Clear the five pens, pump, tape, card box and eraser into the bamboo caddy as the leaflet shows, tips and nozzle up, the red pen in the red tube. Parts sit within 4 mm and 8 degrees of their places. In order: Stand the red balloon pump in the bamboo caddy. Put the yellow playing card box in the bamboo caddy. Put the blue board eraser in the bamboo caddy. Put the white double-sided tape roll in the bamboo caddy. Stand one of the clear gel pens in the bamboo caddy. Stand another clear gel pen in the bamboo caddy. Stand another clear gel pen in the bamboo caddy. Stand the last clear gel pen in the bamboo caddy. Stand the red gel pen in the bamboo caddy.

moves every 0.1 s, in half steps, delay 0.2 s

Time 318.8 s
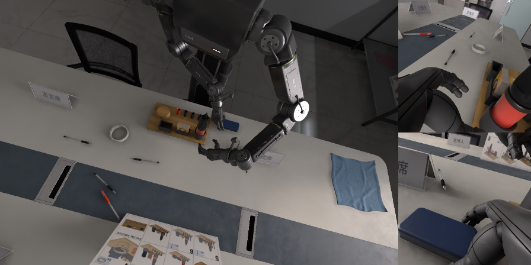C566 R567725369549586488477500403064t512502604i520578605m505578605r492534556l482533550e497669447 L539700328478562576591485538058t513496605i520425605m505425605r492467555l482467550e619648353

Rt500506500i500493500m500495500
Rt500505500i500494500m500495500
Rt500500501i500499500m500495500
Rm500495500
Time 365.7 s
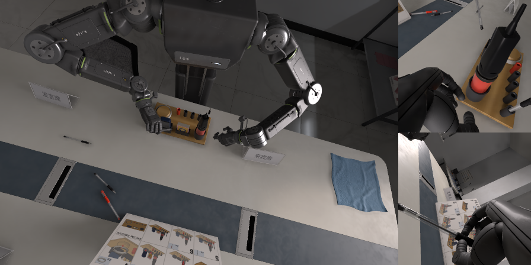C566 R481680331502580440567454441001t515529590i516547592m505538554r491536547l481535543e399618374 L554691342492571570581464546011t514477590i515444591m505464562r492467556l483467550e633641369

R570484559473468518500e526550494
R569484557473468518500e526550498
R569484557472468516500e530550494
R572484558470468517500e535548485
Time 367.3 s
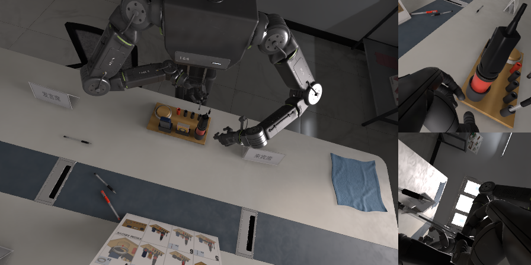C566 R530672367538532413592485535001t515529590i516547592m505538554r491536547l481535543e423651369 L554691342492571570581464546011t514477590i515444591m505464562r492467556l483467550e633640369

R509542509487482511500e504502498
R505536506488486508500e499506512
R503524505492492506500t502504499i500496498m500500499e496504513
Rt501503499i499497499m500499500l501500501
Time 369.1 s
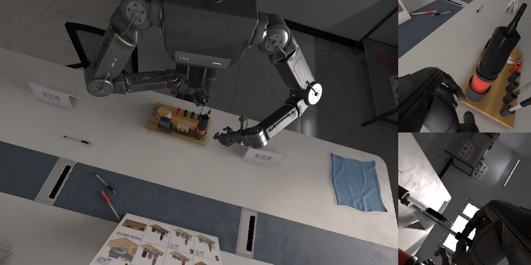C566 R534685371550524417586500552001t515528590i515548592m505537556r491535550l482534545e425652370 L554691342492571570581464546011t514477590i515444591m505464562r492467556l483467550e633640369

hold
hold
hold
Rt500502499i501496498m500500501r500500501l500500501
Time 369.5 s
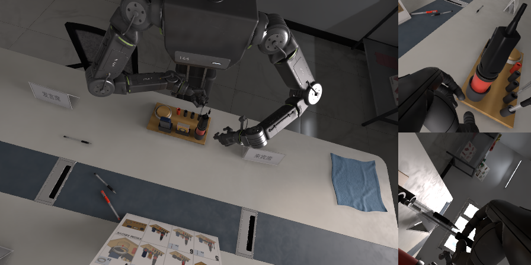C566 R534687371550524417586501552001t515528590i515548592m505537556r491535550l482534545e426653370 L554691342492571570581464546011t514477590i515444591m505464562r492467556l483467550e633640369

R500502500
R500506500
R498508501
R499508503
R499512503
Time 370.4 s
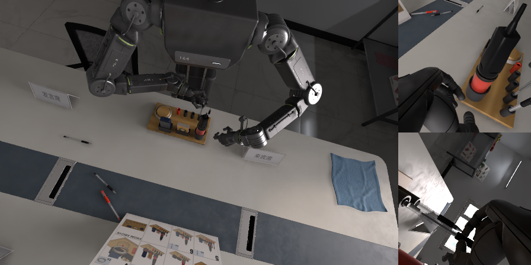C566 R534690371550524417586501552001t515528590i516547592m505537557r491535551l482534546e426654370 L554691342492571570581464546011t514477590i515444591m505464562r492467556l483467550e633640369

R499540503
R499536503
R501522502
hold
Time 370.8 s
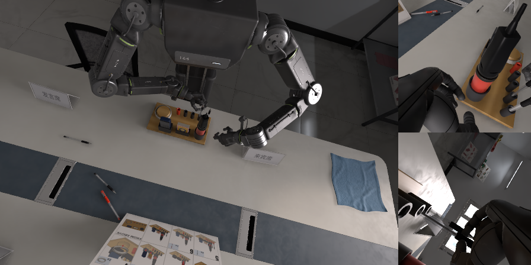C566 R534697371550524417586501552001t515528590i516547592m505537557r491535551l482534546e428655371 L554691342492571570581464546011t514477590i515444591m505464562r492467556l483467550e633640369

hold
R499500503
hold
Rt500502500i500498499
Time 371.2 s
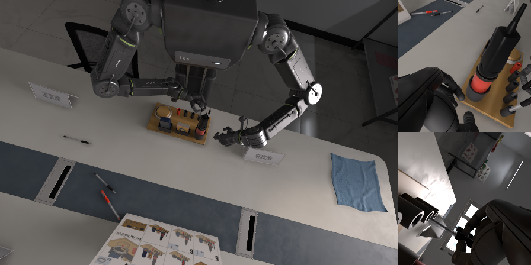C566 R534700371550524417586501552001t515528590i516547592m505537557r491535551l482534546e429656371 L554691342492571570581464546011t514477590i515444591m505464562r492467556l483467550e633640369

Rt500501500i500499500
R497498504t500499500i500501500
Ri500501500
R496498506t500498499i500502499e500498496
R492494515t500497500i500503500e496498500
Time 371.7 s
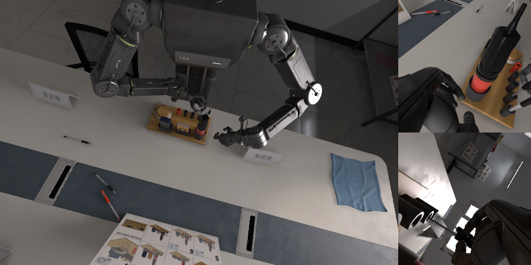C566 R534700371550524417586501552003t515527591i516548592m505537557r491535551l482534546e429656371 L554691342492571570581464546011t514477590i515444591m505464562r492467556l483467550e633640369

R484488526t499494500i499507500m500500501r500500501l500500501e488496508
R471478532501504497500t499496500m500500503r500499502l500499502
R460468531503510496500t499499500m500500504r500499503e462486539
R447458515506522495500t500501500m500500504l501499502e449478555
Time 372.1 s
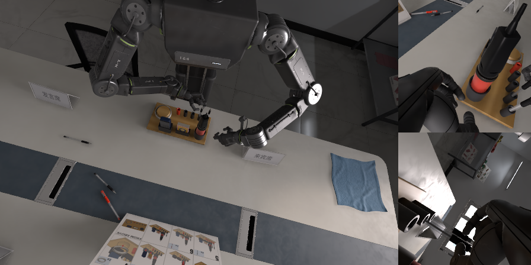C566 R532698374550524417586501552009t515523590i515553592m505537557r492535551l482534546e428655372 L554691342492571570581464546011t514477590i515444591m505464562r492467556l483467550e633640369

R436454496510532493500r500500502
R424460482511538490500r500500502l500500501
R419474476513542489500m500500501l500500501
R415490473512542487500l500500501
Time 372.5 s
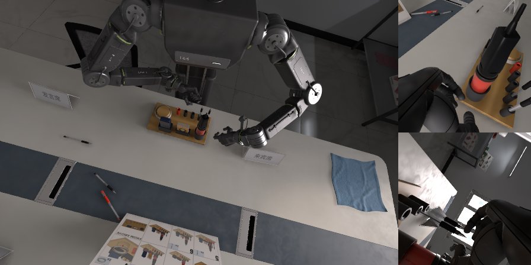C566 R522691376539527412592496539010t514523590i515556592m505536561r492534554l482533549e420652379 L554691342492571570581464546011t514477590i515444591m505464562r492467556l483467550e633640369

R412502472512544487500
R410510471513544489500
R408512472513544489500
R408512472513544489500
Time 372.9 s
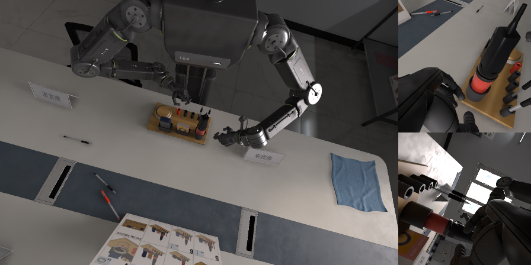C566 R506689370518533407598487514010t515523590i515556592m505536562r492534555l482532550e412645385 L554691342492571570581464546011t514477590i515444591m505464562r492467556l483467550e633640369

R409512470513544489500e473466531
R409512470513544489500e474466538
R409512470513544489500e476466537
R407514470514542488500e479466533
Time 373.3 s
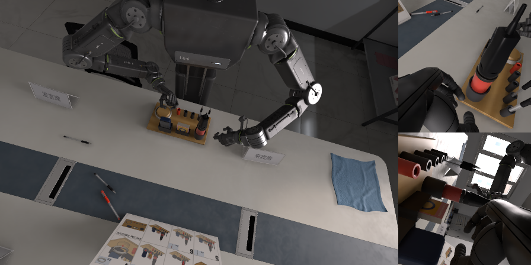C566 R489692365496540409597481487010t515523590i515556592m505536562r492534555l482532550e407639390 L554691342492571570581464546011t514477590i515444591m505464562r492467556l483467550e633640369

R408512468514542488500e479464533
R408512468513544491500e482466531
R408512468513544491500e485468528
R408512468513544489500
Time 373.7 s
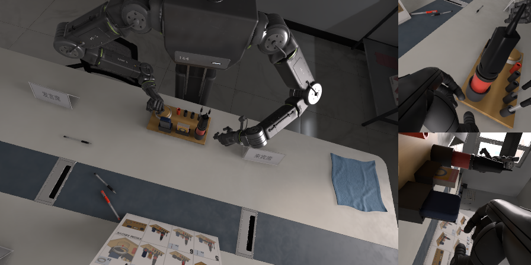C566 R472695359476549416589476461010t515523590i515556592m505536562r492534555l482532550e402632396 L554691342492571570581464546011t514477590i515444591m505464562r492467556l483467550e633640369

R408512468513544489500
R408512468513544489500
R408512468515542490500
R407512466515542490500
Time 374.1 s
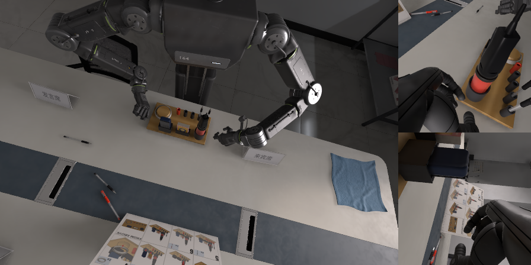C566 R455697354459558430574475437010t515523590i515556592m505536562r492534555l482532550e399626399 L554691342492571570581464546011t514477590i515444591m505464562r492467556l483467550e633640369

R407510466515544490500
R407510466513544489500
R407510466513544489500
R405512467514544488500
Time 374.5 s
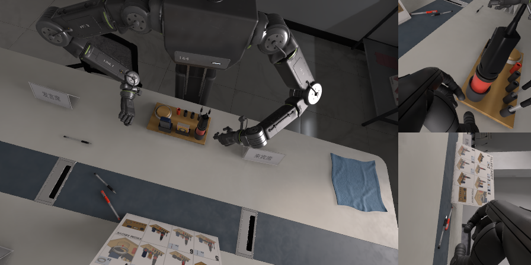C566 R437700348447567448553478418010t515523590i515556592m505536562r492534555l482532550e397620398 L554691342492571570581464546011t514477590i515444591m505464562r492467556l483467550e633640369

R406512464514544488500
R406512464515542490500
R407512466513542491500
R406514469513542491500
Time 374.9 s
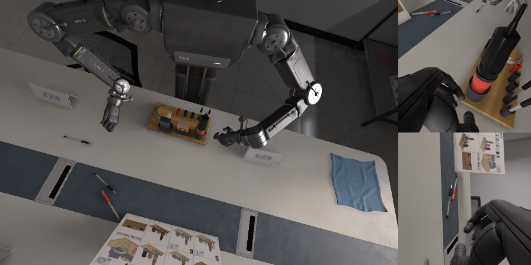C566 R420702342441575469528483406010t515523590i515556592m505536562r492534555l482532550e395615396 L554691342492571570581464546011t514477590i515444591m505464562r492467556l483467550e633640369

R409518470513542489500
R416522470513540489500
R424524473513538489500
R435522477512532492500
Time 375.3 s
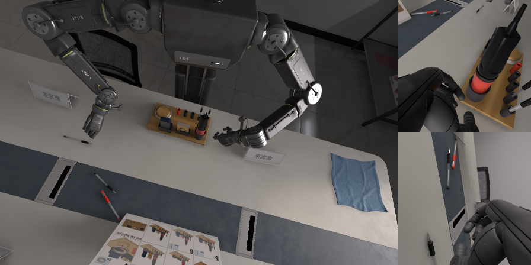C566 R403706337441580491503490401010t515523590i515556592m505536562r492534555l482532550e394612395 L554691342492571570581464546011t514477590i515444591m505464562r492467556l483467550e633640369

R445522483508528494500
R455518487506522495500
R463516489504518496500
R477510494504510498500
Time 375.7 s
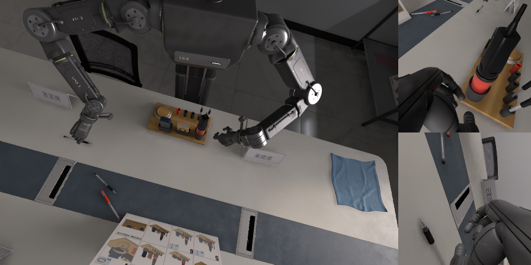C566 R392711333445583507483497402010t515523590i515556592m505536562r492534555l482532550e395614393 L554691342492571570581464546011t514477590i515444591m505464562r492467556l483467550e633640369

hold
R498498501500502500500
hold
hold
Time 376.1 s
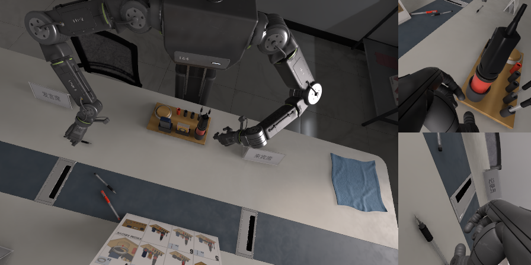C566 R388713332447584513477500403010t515523590i515556592m505536562r492534555l482532550e395616391 L554691342492571570581464546011t514477590i515444591m505464562r492467556l483467550e633640369

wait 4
R503498501
hold
hold
hold
R501520502i500499499
R502540504t500501500
R502558504503498501500
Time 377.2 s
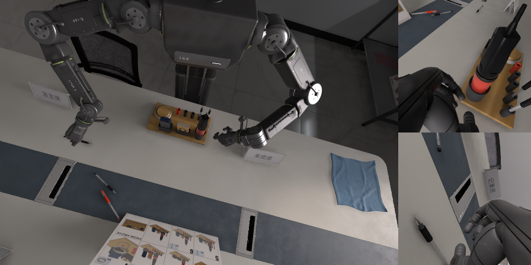C566 R388712332447584513476500403010t515523590i515556592m505536562r492534555l482532550e395616391 L554691342492571570581464546011t514477590i515444591m505464562r492467556l483467550e633640369

R502560504e519546484
R502556504e518542482
R502546504
R502536504
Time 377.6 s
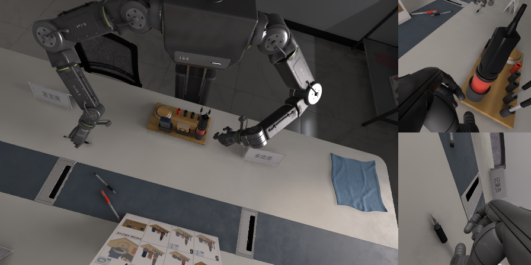C566 R388721332446583513477501403009t515524590i515555591m505536562r492534555l482532550e398623390 L554691342492571570581464546011t514477590i515444591m505464562r492467556l483467550e633640369

R504526503
R501516502
R501506502
Rt500501500i500499500
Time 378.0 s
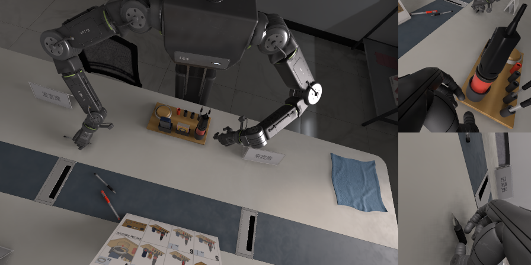C566 R388729333446583513477501403009t515524590i515555591m505536562r492534555l482532550e400628388 L554691342492571570581464546011t514477590i515444591m505464562r492467556l483467550e633640369

Rt501504499i501496499m500500498r500500498l500501498
Rm500500497l501500498
Rr500500497l501500498
Rt500502500i500497500m500500497l501500498
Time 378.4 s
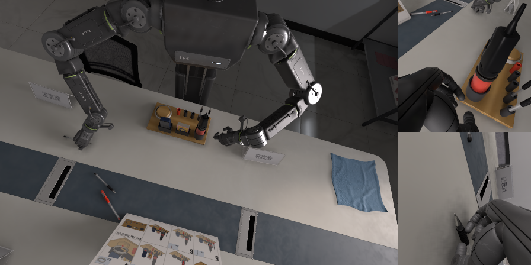C566 R388729333446583513477500403008t514525590i515554590m505536562r492534555l482533549e400629388 L554691342492571570581464546011t514477590i515444591m505464562r492467556l483467550e633640369

Rm500500497r500500498
Rt500502500r500500498l500500498
Rt501502500i500498501m500500497r500500498l500500498
Rt501502500r500500498
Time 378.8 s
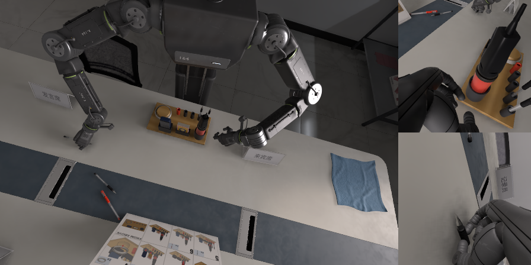C566 R388729333446583513477500403002t514529589i515551589m505536558r492534552l483533547e400629388 L554691342492571570581464546011t514477590i515444591m505464562r492467556l483467550e633640369

Rt501502500i500497500m500500498r500500498l500501498
Rt501502500m500501498r500500498
R499500503t501503500i501497500r500501498
R499488503l500501499
R503474505m500501499
R519462520501496493500i500497499r500501499
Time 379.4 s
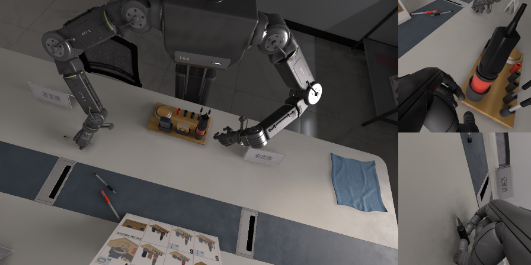C566 R388729333446583513477500403001t514530589i515550590m505537554r492534549l482534544e400629388 L554691342492571570581464546011t514477590i515444591m505464562r492467556l483467550e633640369

R541460538504492485500t500501500i500498500m500500501r500501500
R564460557507488474500m500499502r500501501l500500501
R580462572509484469500t500502499m500499503r500500502l500499502
R590464582512482465500i500497499
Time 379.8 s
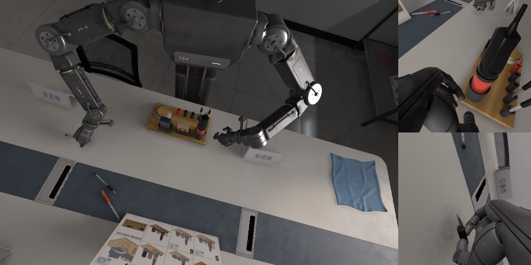C566 R391724335449585513479502402001t515530590i516549591m505538553r492535548l482535543e398623390 L554691342492571570581464546011t514477590i515444591m505464562r492467556l483467550e633640369

R594466585511480463500t500503498i500497498m500500501
R596466584513480462500t500504498i500496498m500500499r500500499l500501500
R596466584512482461500l500501499
R596466584512482461500m500501498r499501498
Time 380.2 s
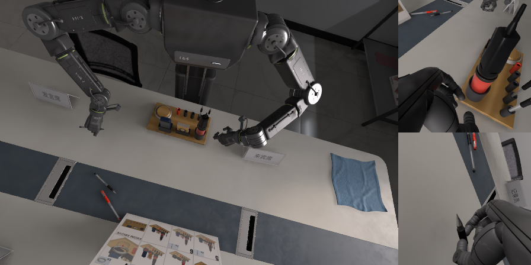C566 R407718349465593513491511401001t515530590i515549591m505537556r492535550l482534545e394611395 L554691342492571570581464546011t514477590i515444591m505464562r492467556l483467550e633640369

R595466587512480461500t501505498i501496498l500500499
R594466585513480462500
R596466584513480462500
R600466575512480461500
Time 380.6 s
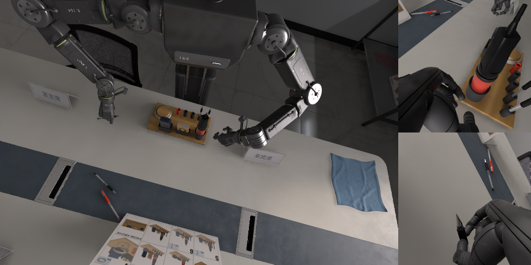C566 R424712363486598517506518402001t514530590i515549591m505538554r491536548l481535544e392602398 L554691342492571570581464546011t514477590i515444591m505464562r492467556l483467550e633640369

R607466567512480461500
R613466551511480459500
R618466535513480458500
R623466517512480461500
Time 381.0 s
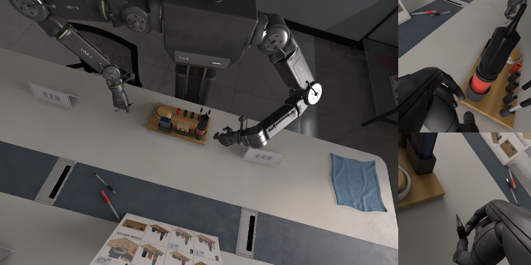C566 R442706377505597523523521405001t515530590i516549591m505538554r491536548l481535544e392597398 L554691342492571570581464546011t514477590i515444591m505464562r492467556l483467550e633640369

R624466503512478461500
R626466493512480461500
R626466488510480462500
R625466487510480462500
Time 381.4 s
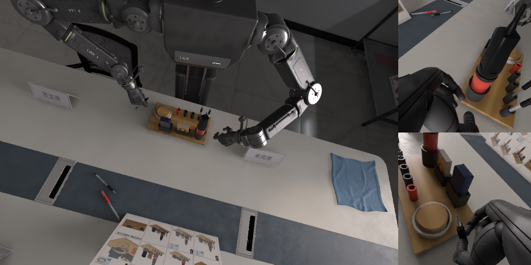C566 R464700382524592532539521410001t515530590i516549591m505538554r491536548l481535544e393602398 L554691342492571570581464546011t514477590i515444591m505464562r492467556l483467550e633640369

R628466488510480462500e521584461
R627468486510480462500
R625468487510480462500
R617470488509480464500
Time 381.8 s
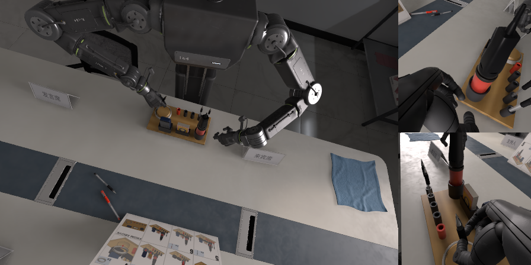C566 R487694380540582542554516417001t515530590i516549591m505538554r491536548l481535544e395615395 L554691342492571570581464546011t514477590i515444591m505464562r492467556l483467550e633640369

R609472490508482467500
R595476493508486471500
R581480493508488476500
R566484494506490481500
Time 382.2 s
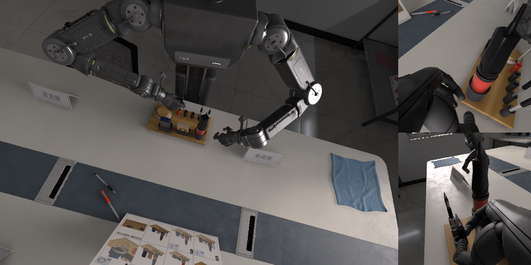C566 R508689377551569552566507425001t515530590i516549591m505538554r491536548l481535544e402630383 L554691342492571570581464546011t514477590i515444591m505464562r492467556l483467550e633640369

R554486496504492485500
R533490499502494490500t499504498m500500499r500500499l501501499
Rt499502499i500497499m500499500r501500500l501500500
R503498501m500499502r500499502l501500501
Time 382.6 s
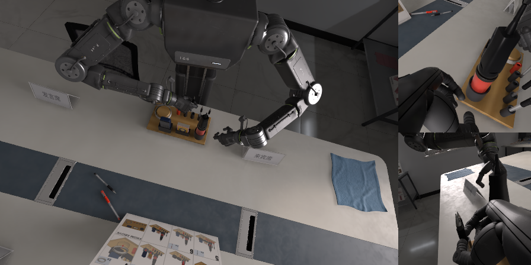C566 R522685376555560558572501430001t515530590i516549591m505538554r491536548l481535544e409638373 L554691342492571570581464546011t514477590i515444591m505464562r492467556l483467550e633640369

Rm500499503l500499502
Rr500499502l500499502
hold
hold
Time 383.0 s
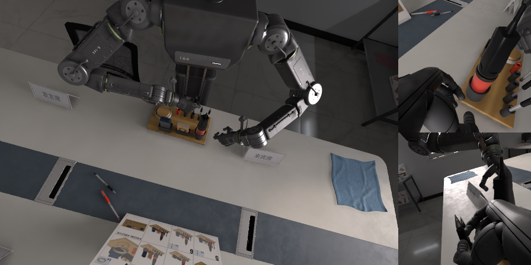C566 R523685376556558559573500431001t514530590i515549591m505537555r491535549l482534545e411639371 L554691342492571570581464546011t514477590i515444591m505464562r492467556l483467550e633640369

hold
R499500503
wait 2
R500510500501500502500
R500520500500500504500
R500524500
R500522500
R501514502
